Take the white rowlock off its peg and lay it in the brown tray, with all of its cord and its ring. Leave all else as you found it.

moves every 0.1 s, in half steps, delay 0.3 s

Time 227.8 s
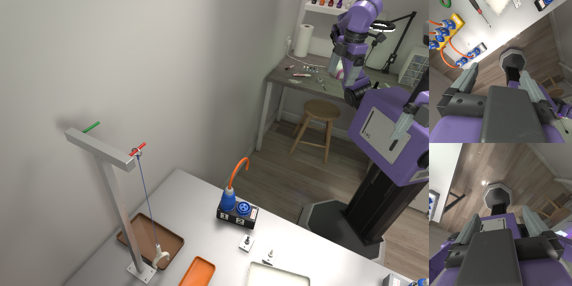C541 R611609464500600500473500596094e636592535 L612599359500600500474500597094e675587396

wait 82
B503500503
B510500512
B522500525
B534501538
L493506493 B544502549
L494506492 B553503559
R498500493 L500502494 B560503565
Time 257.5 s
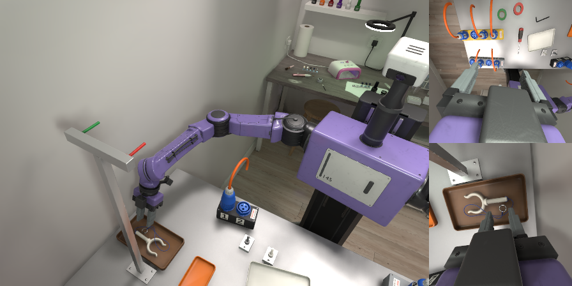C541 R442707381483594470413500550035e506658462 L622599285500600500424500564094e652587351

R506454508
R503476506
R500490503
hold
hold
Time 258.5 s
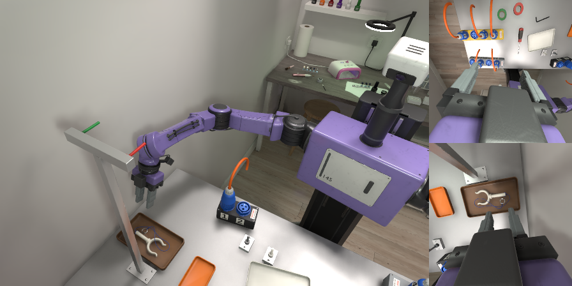C541 R444690384483594470413500550035e506654464 L622599285500600500424500564094e652587351

hold
hold
hold
hold
hold
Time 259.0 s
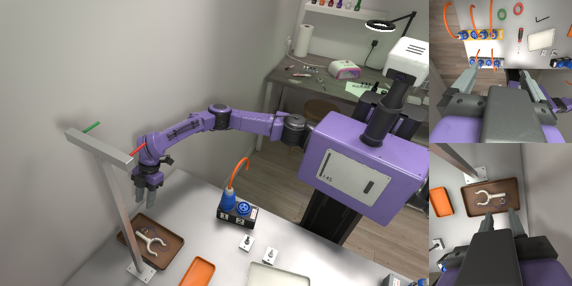C541 R444690384483594470413500550035e506654464 L622599285500600500424500564094e652587351

done
